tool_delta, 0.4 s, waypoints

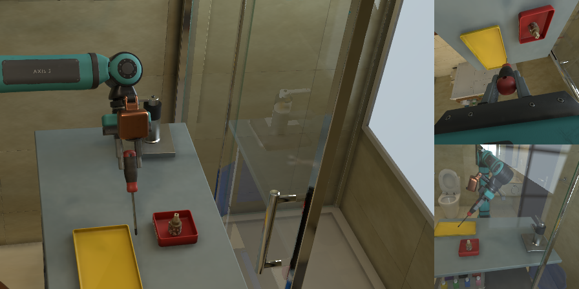R -97 1050 1358, 17 79 -59, 96 0 28, 31. Base. Camera 2104, 6 58 81, 99 -11 0

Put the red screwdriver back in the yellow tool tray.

R460462608502478502491 B500500500
